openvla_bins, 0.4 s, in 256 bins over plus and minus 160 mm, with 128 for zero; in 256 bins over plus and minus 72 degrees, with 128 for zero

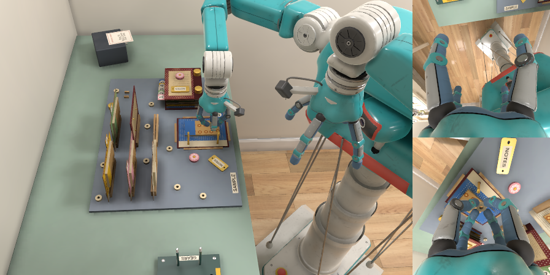R 19 -42 1088, -4 66 75, -100 1 -6, 16, tips 0 -14 123, 15 0 123, 0 15 123, -15 0 123. L 205 0 655, -3 66 75, -66 -58 48, 126, tips 0 73 123, 73 0 123, 0 -73 123, -73 0 123. Base. Camera 883, 3 -66 -75

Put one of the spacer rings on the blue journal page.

132 131 126 128 127 128 28 128 128 128 128 128 128 128 128 128 128 128 128 128 128 128 128 128 128 255 128 128 128 128 128 128 128 128 128 128 128 128 128 128 128
